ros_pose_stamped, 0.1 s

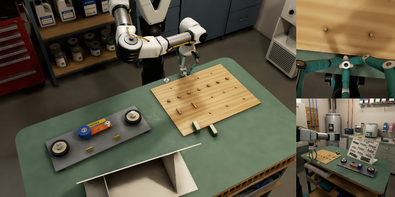R 319 36 13, 0 0 -100, -40 -91 0, 17, tips 0 -14 199, 13 8 199, -13 8 199. Base. Camera 1289 -651 1066, -62 29 -73, 45 89 -2
pose: {position: {x: 0.3185, y: 0.0355, z: 0.0134}, orientation: {x: 0.978, y: -0.207, z: 0.001, w: 0.000}}
gripper: {position: 0.0169}
thumb: {thumb_x: 0.0000, thumb_y: -0.0140, thumb_z: 0.1991}
index: {index_x: 0.0131, index_y: 0.0077, index_z: 0.1991}
middle: {middle_x: -0.0131, middle_y: 0.0077, middle_z: 0.1990}
base: {forward: 0.0000, left: 0.0000, turn_left: 0.000}

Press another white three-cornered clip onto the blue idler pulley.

pose: {position: {x: 0.3186, y: 0.0355, z: 0.0134}, orientation: {x: 0.978, y: -0.207, z: 0.001, w: 0.000}}
gripper: {position: 0.0131}
thumb: {thumb_x: 0.0000, thumb_y: -0.0140, thumb_z: 0.1992}
index: {index_x: 0.0133, index_y: 0.0072, index_z: 0.1993}
middle: {middle_x: -0.0133, middle_y: 0.0072, middle_z: 0.1992}
base: {forward: 0.0000, left: -0.0002, turn_left: 0.000}
